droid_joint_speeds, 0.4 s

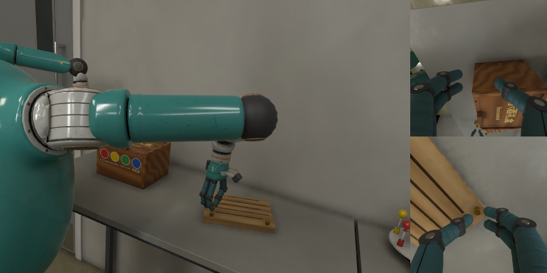R joints 82 80 -89 99 97 -69 -131, 439 -367 66, -6 1 -100, -97 25 6, 16, tips 0 -17 145, 12 16 147, -12 16 147. L joints 93 69 -82 91 -67 74 30, 502 222 175, -4 -27 -96, 99 -14 0, 50, tips 0 34 145, 12 -33 147, -12 -33 147. Torso joints 477. Base. Camera -352 -644 541, 88 37 -29, 42 -90 12

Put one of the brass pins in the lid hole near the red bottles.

[0.03, -0.04, -0.10, -0.04, 0.01, 0.07, -0.02, 0.87, 0.000, 0.000, 0.000, 0.000, 0.000, 0.000, 0.000, 0.000, 0.000, 0.00, 0.00, 0.00, -0.01, 0.00, 0.00, 0.00, 0.61, 0.000, 0.000, 0.000, 0.000, 0.000, 0.000, 0.000, 0.000, 0.000, 0.000, 0.000, 0.000, 0.000]
